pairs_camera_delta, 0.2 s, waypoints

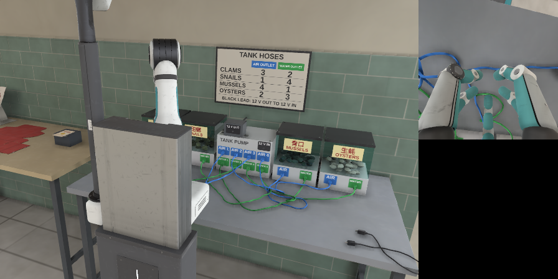R -205 165 1509, -1 94 34, -44 -31 84, 43, tips 0 -30 145, 28 -9 145, 17 23 145, -17 24 144, -27 -9 144. Base. Camera 751, 2 -94 -34

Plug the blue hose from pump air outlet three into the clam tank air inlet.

position x=-58 y=+9 z=+5 rotation rx=+0.3 ry=-14.3 rz=-4.5 grip=+3 thumb thumb_x=+0 thumb_y=-4 thumb_z=+2 index index_x=+5 index_y=-1 index_z=+2 middle middle_x=+3 middle_y=+4 middle_z=+2 ring ring_x=-3 ring_y=+4 ring_z=+2 little little_x=-5 little_y=-2 little_z=+2 | base forward=+0 left=+0 turn_left=+0.0
